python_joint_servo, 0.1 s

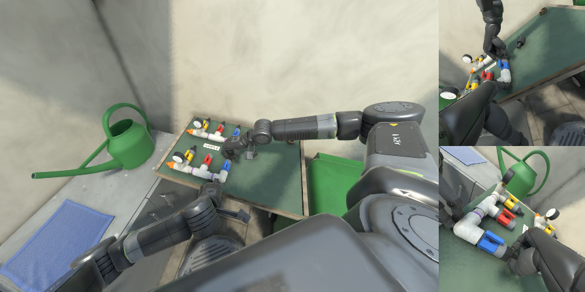R joints 82 63 -109 111 68 -30 11, 423 -218 41, 0 0 -100, 69 72 0, 0, tips 11 39 123, 15 62 125, 6 45 62, -10 43 56, -22 41 51. L joints 31 9 -79 124 3 -99 58, 252 -85 38, -1 0 -100, -89 46 1, 96, tips 15 12 123, 27 -121 117, 11 -123 120, -10 -40 66, -21 -39 60. Torso joints 370. Base. Head -20 49. Camera 65 -29 599, 61 -23 -76, -35 -94 0
right.servo_j([1.425, 1.099, -1.903, 1.941, 1.193, -0.528, 0.188])
right.gripper.move(0.000)
right.move_thumb(0.011, 0.039, 0.123)
right.move_index(0.015, 0.062, 0.125)
right.move_middle(0.006, 0.045, 0.062)
right.move_ring(-0.010, 0.043, 0.056)
right.move_little(-0.022, 0.041, 0.051)
left.servo_j([0.545, 0.157, -1.381, 2.165, 0.044, -1.730, 1.007])
left.gripper.move(0.096)
left.move_thumb(0.015, 0.012, 0.123)
left.move_index(0.027, -0.121, 0.117)
left.move_middle(0.011, -0.123, 0.120)
left.move_ring(-0.010, -0.040, 0.066)
left.move_little(-0.021, -0.039, 0.060)
torso.move(0.370)
base.move(0.000, 0.000, 0.000)
head.move(-0.357, 0.863)

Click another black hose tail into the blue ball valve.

right.servo_j([1.426, 1.098, -1.907, 1.934, 1.209, -0.526, 0.167])
right.move_thumb(0.010, 0.040, 0.123)
right.move_index(0.015, 0.063, 0.125)
right.move_middle(0.006, 0.045, 0.063)
right.move_ring(-0.011, 0.043, 0.056)
right.move_little(-0.021, 0.041, 0.052)
left.servo_j([0.549, 0.156, -1.377, 2.164, 0.045, -1.726, 1.004])
left.move_thumb(0.015, 0.011, 0.123)
left.move_index(0.023, -0.120, 0.117)
left.move_middle(0.011, -0.124, 0.120)
